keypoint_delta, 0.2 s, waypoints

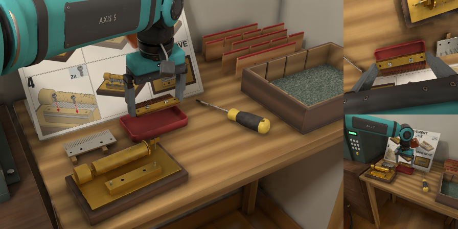R -41 448 702, -4 100 6, -87 0 -49, 104. Camera 524, -1 56 83, 100 2 0

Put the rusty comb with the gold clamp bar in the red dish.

R501523505489500492512500506
